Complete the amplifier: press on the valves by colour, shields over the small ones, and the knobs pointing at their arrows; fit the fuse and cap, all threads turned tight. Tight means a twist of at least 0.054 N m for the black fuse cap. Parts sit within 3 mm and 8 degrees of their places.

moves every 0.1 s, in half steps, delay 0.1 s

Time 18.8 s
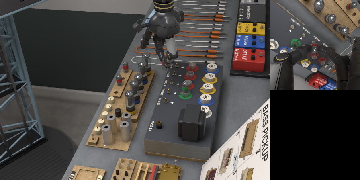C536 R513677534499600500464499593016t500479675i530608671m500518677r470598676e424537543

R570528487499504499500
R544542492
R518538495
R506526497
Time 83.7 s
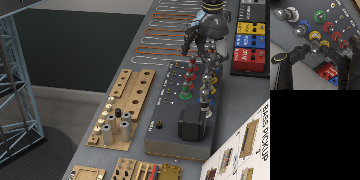C536 R545676524499600500454500589025t500474675i530595676m500523677r470595677e441562542

hold
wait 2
R499502499
R499508499
R499510499
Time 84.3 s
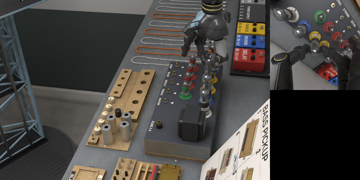C536 R545676524500600500454500589025t500474675i530595677m500523677r470595677e441562542

R500510500
R500508500
R499510501
R499510499
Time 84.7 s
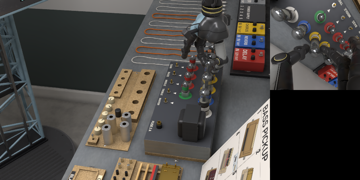C536 R545678523500600500454500589025t500474675i530595677m500523677r470595677e441563541

R499510499
R499508499
R499508501
hold
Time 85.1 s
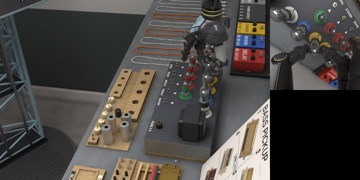C536 R545680523500600500454500589025t500474675i530595677m500523677r470595677e442564541

hold
hold
R499500499t500510497i500502499m500486496r500502499
R499504499t500518493i500505497m500474489r500505497
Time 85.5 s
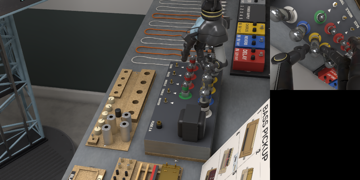C536 R545681523500600500454500589025t500474675i530595676m500523677r470595676e442564541

R500510500t500527489i500504498m500461481r500504498
R500516500t500526488i500500499m500461480r500501500
R500524500t500526489i500498501m500460480r500498501
R500528500i500497501r500497501
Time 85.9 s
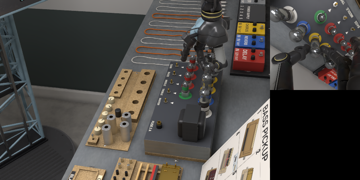C536 R545681523500600500454500589023t500477674i530597675m500522677r470599675e442565541

R499530499i500498501
R500526500
R500518500r500499501
R500508500
R500502500
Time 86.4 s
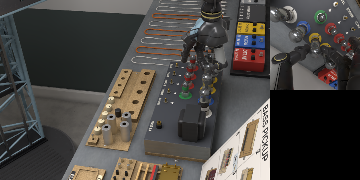C536 R545682523500600500454500589023t500477674i530595676m500522677r470595676e442565541

R500496500
R500496500
hold
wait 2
R500498500t500520492m500469486
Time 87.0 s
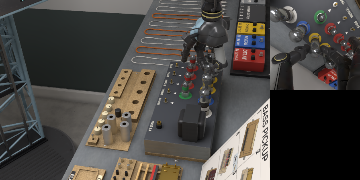C536 R545681523500600500454500589024t500475675i530595676m500523678r470595677e442565541

Rt500507498m500489497
R500500500t500499500m500500501
R500498500m500501500
R500486500
R499468499t500500499m500500499
R494446497t500497499m500501499
R487438493t500497500m500501499
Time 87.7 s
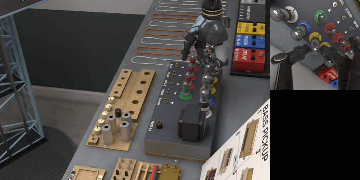C536 R545677523500600500454500589028t500474675i530595676m500525678r470595677e440561541

R464450483i500505497m500502500r500505497
R438474472t500498501i500515492m500502501r500517491
R417496457t500498501i500517491m500502501r500520488
R407510453t500498501i500520487r500520487
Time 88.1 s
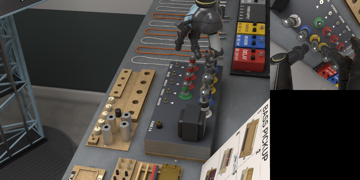C536 R536669519500600499454500589033t500471675i530605671m500527678r470606671e432551538

R404522450500502500500i500515489m500501500r500513489
R404524453i500511492r500509492
R405524452t500499500i500506495m500501500r500505495
R404524450
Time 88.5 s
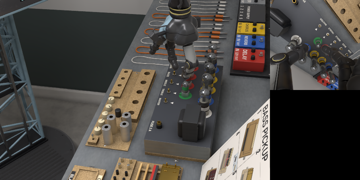C536 R519673510500600499455501589035t500470676i530622659m500528678r470621660e422544533

R404524450501502501500r500502499
R402524452i500501499
R404524453
R404524453
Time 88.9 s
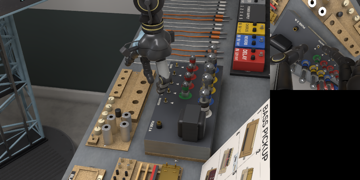C536 R499678501500600500456501590036t500469676i530624657m500529678r470625656e411539527

R404524450
R404524450500502500500
R405530452
R411534454
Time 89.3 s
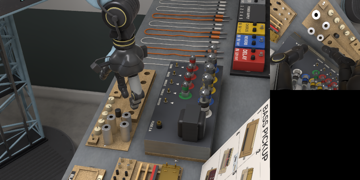C536 R480683491500600500456501590036t500469676i530625657m500529678r470625657e400536521

R427540464
R448544476
R476538488
R491528497
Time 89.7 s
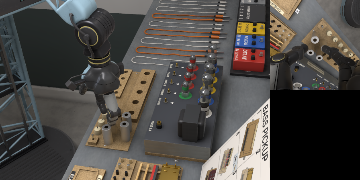C536 R464692483500600500456500590036t500469676i530625657m500529678r470625657e393538514

R500512500
R500504500e509500505
hold
hold
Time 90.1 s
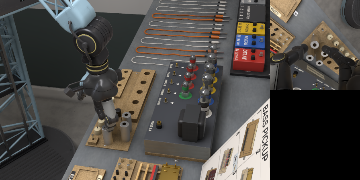C536 R463695483500600500456500590036t500469676i530625657m500529678r470625657e394539514

R500516500500502500500
R499532499
R500542500
R501538499t500501500m500498500
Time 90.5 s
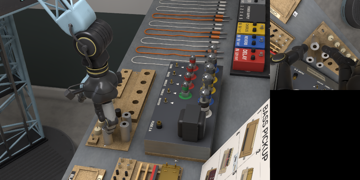C536 R463699482500600500457500590036t500469676i530625657m500529678r470625657e397542513

R500524500500500500500t500505500m500495500
R500512500t500508500m500492500
Rt500504500m500495500
R500500500t500504500m500495500
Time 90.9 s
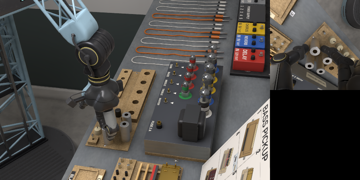C536 R463703482500600500457500590028t500473676i530625657m500524678r470625657e398544512

Rt500501500m500497499
R500498500t500504499i500496503m500493498r500498502
R500484500t500507498i500493506m500489496r500493506
R501464501i500492506m500489496r500491508
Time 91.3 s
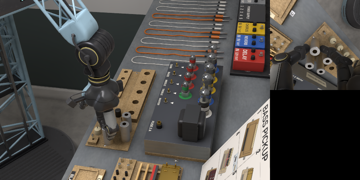C536 R463703482500600500457500590024t500475676i530622659m500522678r470624658e398544512

R507436507t500508497i500492506m500488496r500491507
R516418515i500492506r500491506
R533410529500502500500i500492505r500493505
R549418544501504501500i500492505
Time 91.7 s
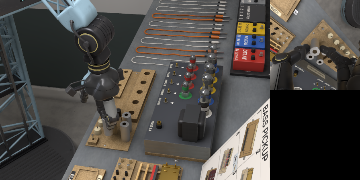C536 R465692483500600500457501590023t500476675i530614665m500521678r470611668e395537516

R565438559501504501500t500507498i500492505
R574458567501504501500i500492504
R581470571500504500500i500492504r500502499
R583474573500504500500i500493504
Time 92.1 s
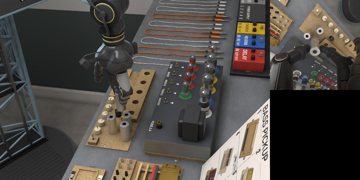C536 R477678495500600500460500591023t500476675i530604671m500521678r470606672e398531524

R581476574500504500500
R583476573500504500500i500495503
R583478573500504500500
R583478573500504500500
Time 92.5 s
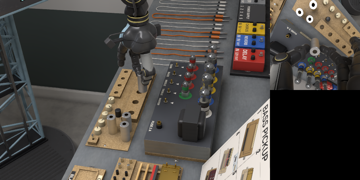C536 R496673511500600500463500593023t500476675i530596676m500521678r470608671e411532534

R581476574500504500500
R581476574500504500500
R583476573501504499500e551512545
R581480571501504499500e551516545
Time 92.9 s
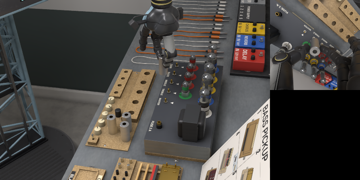C536 R511668524499600500465500594023t500476675i530595676m500521678r470608670e418534540

R581484571499504499500e551522542
R575496569499504499500
R558516555500504500500
R538534536
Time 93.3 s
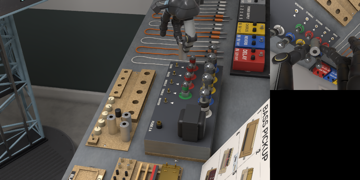C536 R527665539500600500468500595023t500476675i530595676m500521678r470608670e429538548

R516536515
R506526503500500497500
R499514499
hold
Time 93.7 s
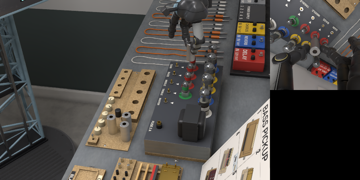C536 R533672544500600500469500595023t500476675i530595676m500521678r470608670e434544550

hold
hold
hold
R500504500
R500510503
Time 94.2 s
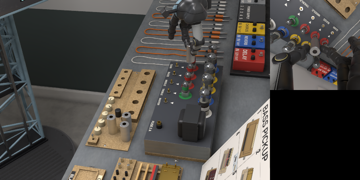C536 R533672544500600500469500595023t500476675i530595676m500521678r470608670e434544550

R499518501
R500526500
R500532500
R500534500
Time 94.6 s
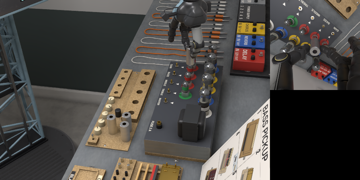C536 R533677544500600500469500595023t500476675i530595676m500521678r470608670e436546550

R497534500
R499532499
R500526500
R500522500
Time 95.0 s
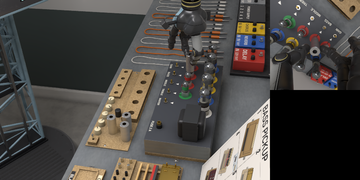C536 R533683544500600500470500595023t500476675i530595676m500521678r470608670e438550549

R499518501
R500516500
R500512500
R500510500
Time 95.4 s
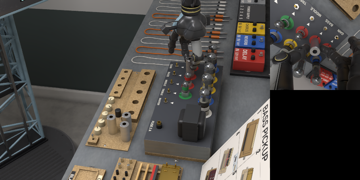C536 R533687544500600500470500595023t500476675i530595676m500521678r470608670e439551549

hold
hold
hold
R500502500t500514495i500504498m500478491r500502498
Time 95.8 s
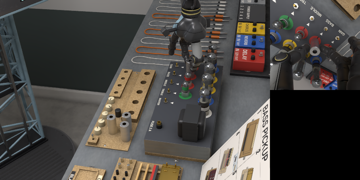C536 R533688544500600500470500595023t500476675i530595676m500521678r470608670e439552549

R500504500t500523490i500505498m500465483r500503498
R500510500t500527488i500503499m500460479r500500499
R500516500t500527488i500499500m500460479r500496502
R497522500i500497501r500496502
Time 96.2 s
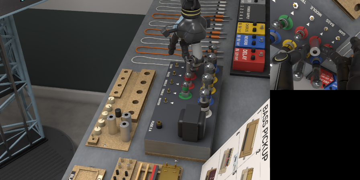C536 R533689544501600500470500595020t500477675i530598675m500521677r470607670e440553549

R497528500i500497501r500493504
R497528500r500493504
hold
R497510500
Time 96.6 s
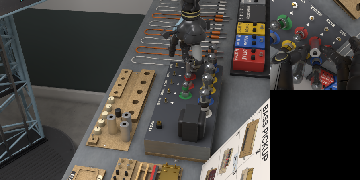C536 R533690544501600500470500595020t500477674i530596676m500521677r470601674e440553548

R497500500i500499501r500497501
R497494500
R497490500
Rr500497501
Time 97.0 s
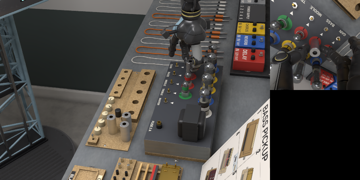C536 R533690544500600500470500595020t500477675i530595676m500520677r470597675e440553548

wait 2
Rt500514495m500479491r500501500
R500494500t500501500m500499500
Rt500499500m500501500
R499492499
R497482500t500500499m500500499
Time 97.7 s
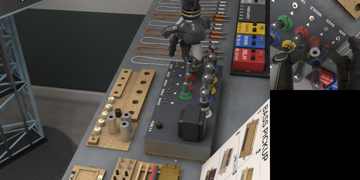C536 R533690544500600500470500595024t500475676i530595677m500523678r470596676e440553548

R497470500m500498499
R491458495t500497499m500501499
R480456484t500496500m500503500
R455468463499502501500m500504500
